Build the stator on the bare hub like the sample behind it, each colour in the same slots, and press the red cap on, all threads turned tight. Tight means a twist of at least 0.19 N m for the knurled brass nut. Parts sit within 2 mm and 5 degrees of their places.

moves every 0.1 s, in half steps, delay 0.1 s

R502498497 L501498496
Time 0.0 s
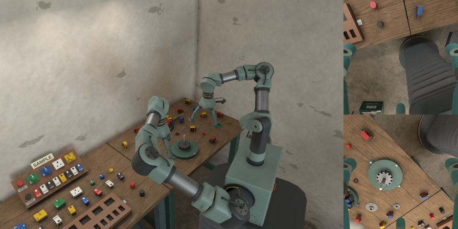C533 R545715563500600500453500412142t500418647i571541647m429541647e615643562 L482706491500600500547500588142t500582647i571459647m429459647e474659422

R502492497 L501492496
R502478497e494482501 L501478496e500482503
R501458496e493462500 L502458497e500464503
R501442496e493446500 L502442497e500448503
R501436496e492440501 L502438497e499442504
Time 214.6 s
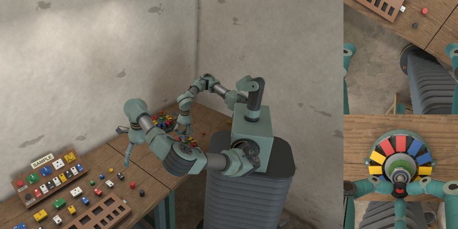C533 R514755583500600500595500531022t500479632i516509632m484509632e554692640 L461694469500600500471500596142t500582647i571459647m429459647e503652414

R502512501
hold
hold
Ri500498499m501498499
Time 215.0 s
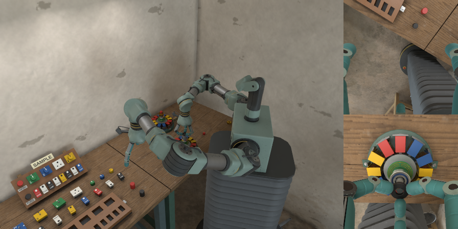C533 R514756583500600500595500531022t500479632i516509632m483508631e555694641 L461694469500600500471500596142t500582647i571459647m429459647e503652414

Rm501499500
hold
R503500500t500503498i497498499m504498499
R503506500t500503499
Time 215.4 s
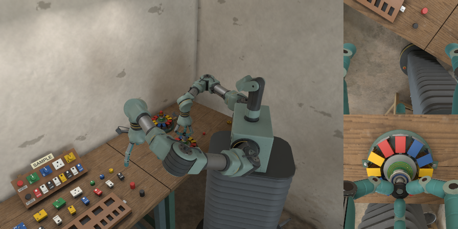C533 R514757583500600500595500531023t500480632i517508632m483508632e555694641 L461694469500600500471500596142t500582647i571459647m429459647e503652414

R503514500i497499499m504498498
R503524500i497499499
R501530498
R501528498t500502499
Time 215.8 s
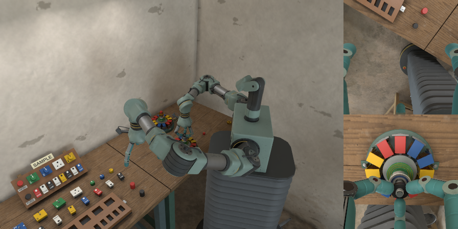C533 R514759583500600500595500531022t500480632i517508632m483508633e555695641 L461694469500600500471500596142t500582647i571459647m429459647e503652414

R501522498
R503512500
hold
hold
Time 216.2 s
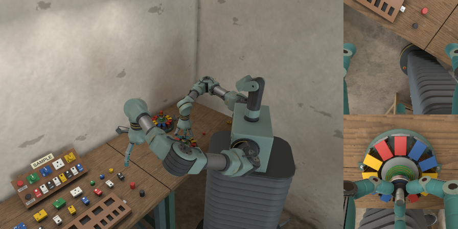C533 R514763583500600500595500531022t500480632i517508633m483508633e554697640 L461694469500600500471500596142t500582647i571459647m429459647e503652414

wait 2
Rt500501499i498500499m502499499
R501496498t500501500i499500500m500500501
R501492498t500498500i501501500m499501500
R501486498t500499500i501500500m499500500
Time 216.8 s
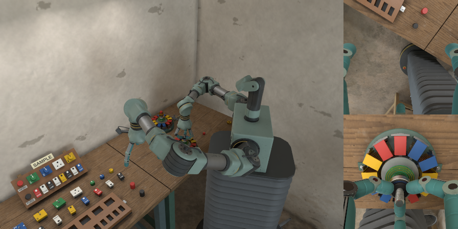C533 R514763583500600500595500531022t500480632i516508633m483508633e554698640 L461694469500600500471500596142t500582647i571459647m429459647e503652414

R503472500t500496500i504502500m497502500
R504454501t500489501i511507500m490507500
R513424510
R528404523500498500500t500494500
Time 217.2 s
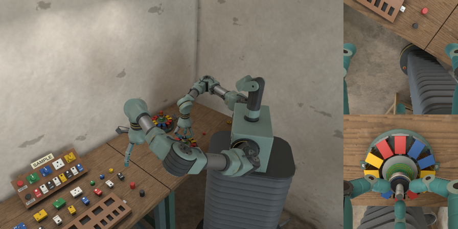C533 R515759583500600500595500531038t500472633i523512633m477513633e554696641 L461694469500600500471500596142t500582647i571459647m429459647e503652414

R560412553500492500500
R595438581500486500500
R622478604500482500500i500501500
R637508615500480500500
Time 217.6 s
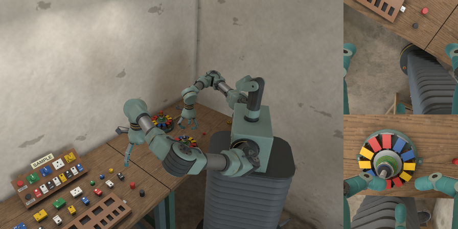C533 R523747591500600500594500535047t500468633i528515633m473516633e564689645 L461694469500600501471500596142t500582647i571459647m429459647e503652414

R640530617500480500500
R638542616500480500500
R637548615501480498500
R638552613501480498500
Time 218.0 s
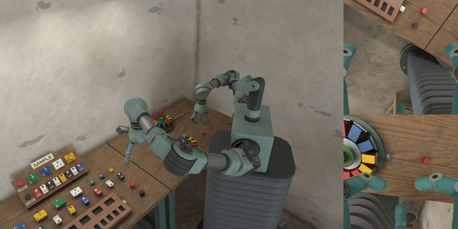C533 R544751609499600499590501544047t500469633i528516633m473516633e596692651 L461694469500600500471500596142t500582647i571459647m429459647e503652414

R638554613501480498500
R639558611501482498500e694524438
R639558611501482498500e674518428
R639560609503480500500
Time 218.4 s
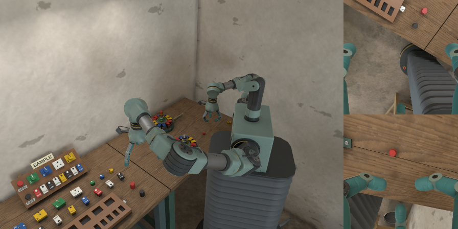C533 R564760627500600499585501553047t500469633i528516633m473516633e629697646 L461694469500600500471500596142t500582647i571459647m429459647e503652414

R635560606502480501500
R633562602503480500500
R624558595503482500500e580494440
R611552585501484498500e560496453
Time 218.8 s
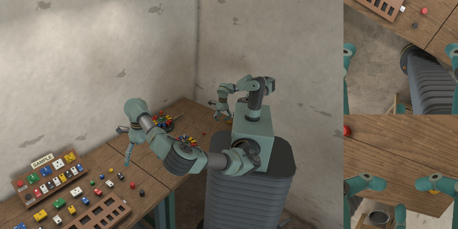C533 R585770644499600499579501561047t500469633i528516633m473516633e652698634 L461694469500600500471500596142t500582647i571459647m429459647e503652414

R593546569501488498500e542506464
R574540555500490500500e524504478
R551534538e515504486
R534530525502494501500e504506495
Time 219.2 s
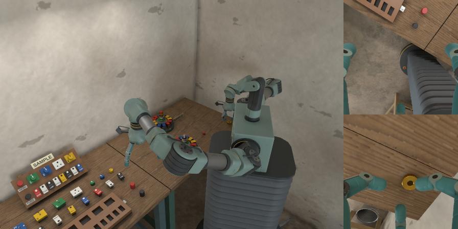C533 R599777655500600499575501567047t500469633i528516633m473516633e660698627 L461694469500600500471500596142t500582647i571459647m429459647e503652415

Re501506498
R509508504
hold
hold
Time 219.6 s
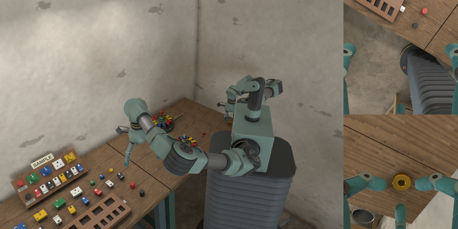C533 R602781657499600500573501568047t500469633i528516633m473516633e661699626 L461694469500600500471500596142t500582647i571459647m429459647e503652415

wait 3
R501508498500502500500i499499499m502499499
R501520498t500502500i495497498m505497498
R500534500500504500500t500500501i499500500m501500500
R501542498t500502499i496498499m504498499
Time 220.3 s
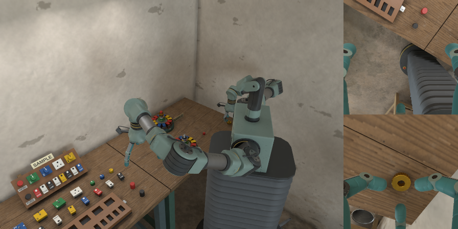C533 R602782657499600500574500568044t500469633i526515632m474515632e661699626 L461694469500600500471500596142t500582647i571459647m429459647e503652415

R500540500t500501500i500500501m500500501
R501530498t500500499i498499500m502499500e490518507
R501518498500498500500t500504498i494497498m506497498e495512504
Rt500506500i496498500m504498500e495506504
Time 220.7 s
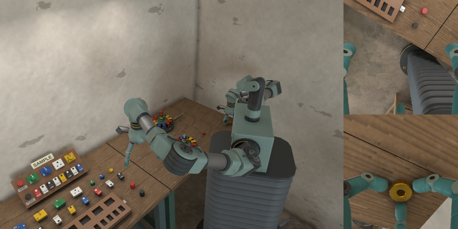C533 R601788658500600500574500567041t500470632i524514632m476514632e659701628 L461694469500600500471500596142t500582647i571459647m429459647e503652415

Ri497498501m503498501
R502498497500498500500t500503501i502501501m498501501
Rt500503501i502501501
Rt500504500
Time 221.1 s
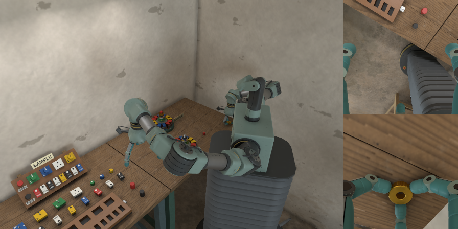C533 R602790658500600500574501567032t500476632i521512632m480512632e659702628 L461694469500600500471500596142t500582647i571459647m429459647e503652415

Rt500500499i498499499m502498499
Rt500502498i494496497m507496497
Rt500504497i490494495m510494495
Rt500505497
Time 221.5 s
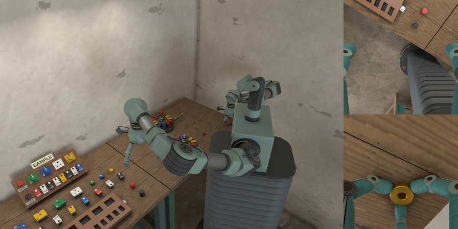C533 R602790657500600499574501568030t500478632i521512632m480511632e659702628 L461694469500600500471500596142t500582647i571459647m429459647e503652415

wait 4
R500496497
hold
hold
hold
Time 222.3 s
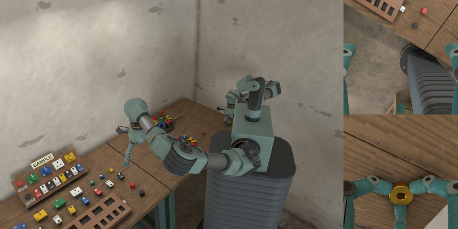C533 R602790657500600499574501568028t500478631i520511631m481510631e659702628 L461694469500600500471500596142t500582647i571459647m429459647e503652415

hold
R499478494501496498500
R493460490501492498500e504490498
R472442474502472501500e496476505
R449434454502452501500e484472515
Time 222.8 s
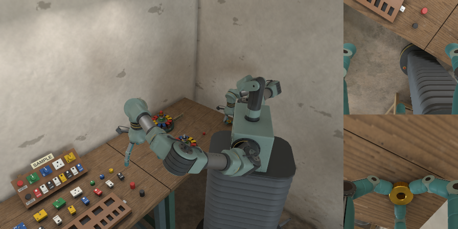C533 R601787657500600500572500569028t500478631i520511631m481510631e659701628 L461694469500600500471500596142t500582647i571459647m429459647e503652415

R422430434500430500500e466466532
R404434418500414500500e445470546
R392438407500404500500e431476556
R387442403500398500500e416480559 Le500498503
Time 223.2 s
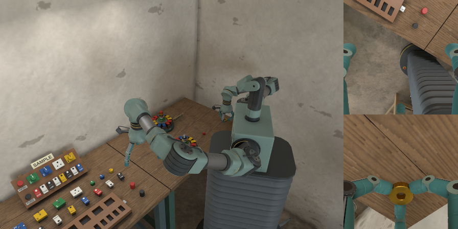C533 R589777647500600500543500590028t500478631i520511631m481510631e656697631 L461694469500600500471500596142t500582647i571459647m429459647e503652414

R387446403500398500500e401486563
R387448401500396500500e387494565
R387450401500398500500e373502563
R385450399500396500500
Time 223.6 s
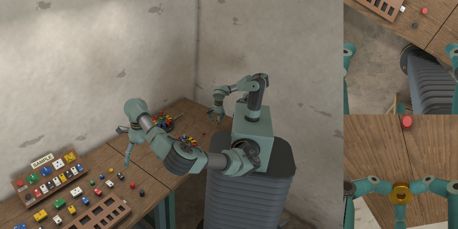C533 R572769633500600501490499600028t500478631i520511631m481510631e642694640 L461694469500600500471500596142t500582647i571459647m429459647e503652415

R385452399498398499500
R387454398498396499500
R387454398498398499500
R388454399499396502500
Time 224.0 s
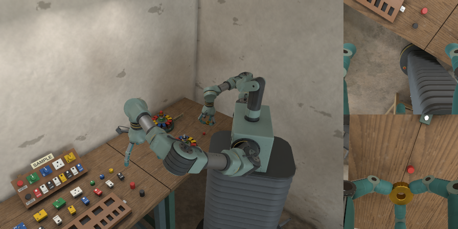C533 R554762618500600500440500580028t500478631i520511631m481510631e620695649 L461694469500600500471500596142t500582647i571459647m429459647e503652415

R387454398499398502500
R389456397499396502500e309492492
R388458399500398500500
R391460401500400500500
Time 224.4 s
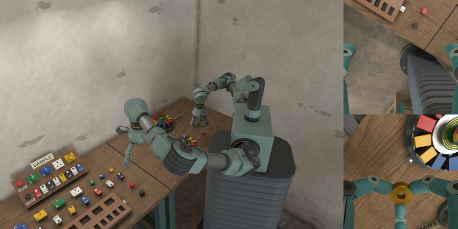C533 R537756603500600500407500537028t500478631i520511631m481510631e591697651 L461694469500600500471500596142t500582647i571459647m429459647e503652414

R399466407500406500500
R411474416500414500500
R425486429499428502500
R440496443499442502500
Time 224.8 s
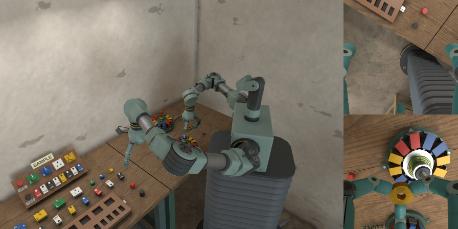C533 R521751589501600500401501488028t500478631i520511631m481510631e566693646 L461694469500600500471500596142t500582647i571459647m429459647e503652414

R460510460499460502500
R477518478
R491518488
hold
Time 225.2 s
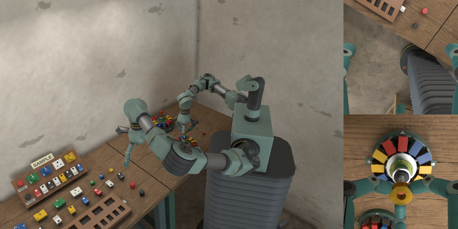C533 R514753583500600500406500467028t500478631i520511631m481510631e555692641 L461694469500600500471500596142t500582647i571459647m429459647e503651414

hold
hold
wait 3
R502498501
R503498502
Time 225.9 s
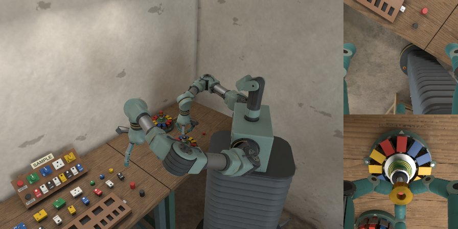C533 R514754582500600500406500466028t500478631i520511631m481510631e554693640 L461694469500600500471500596142t500582647i571459647m429459647e503651414

R503498502502498501500
hold
hold
R501496498500500500500
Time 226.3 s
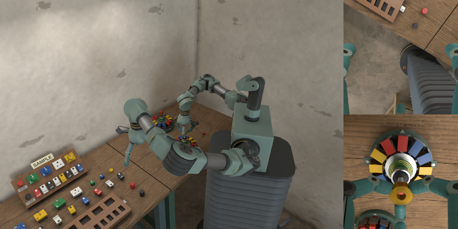C533 R514754583500600500406500466028t500478631i520511631m481510631e554693640 L461694469500600500471500596142t500582647i571459647m429459647e503652414

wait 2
R503506500
R503514500
R504518501
R503518500
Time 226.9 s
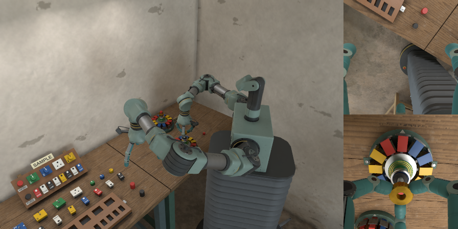C533 R514755583500600500406500466028t500478631i520511631m481510631e554694640 L461694469500600500471500596142t500582647i571459647m429459647e503651414

hold
hold
hold
hold
